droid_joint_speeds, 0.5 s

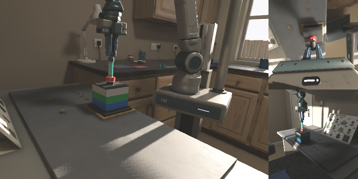R joints 41 10 15 106 -3 64 -101, 443 -203 253, 0 0 -100, -97 25 0, 16. Torso joints 475. Camera 965 258 295, -81 -53 -26, -56 83 7

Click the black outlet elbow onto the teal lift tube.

[0.00, 0.01, 0.00, 0.01, 0.00, -0.02, 0.00, 0.72, 0.000]
